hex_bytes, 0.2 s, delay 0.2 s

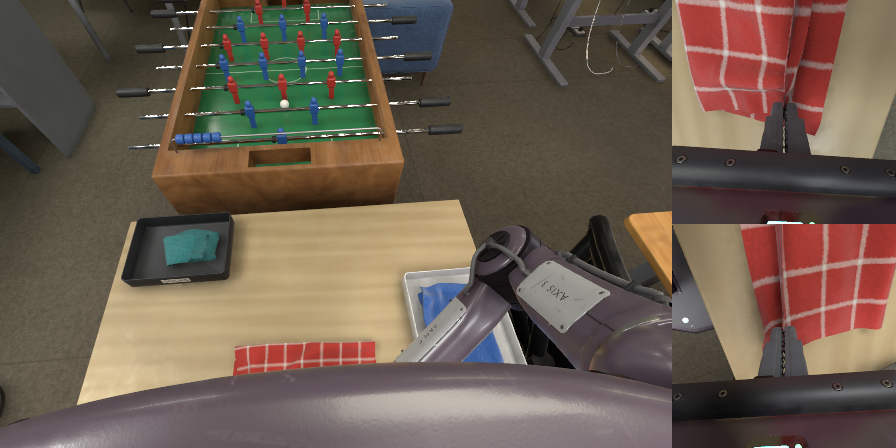R 72 789 27, -1 94 34, -2 -34 94, 2. L -207 789 37, 0 94 34, 1 34 -94, 2. Base. Camera 815, 0 85 53, 100 0 0

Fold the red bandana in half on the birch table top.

8119206E581D8067FEFFF7FE70E7007EF805800F66800800800
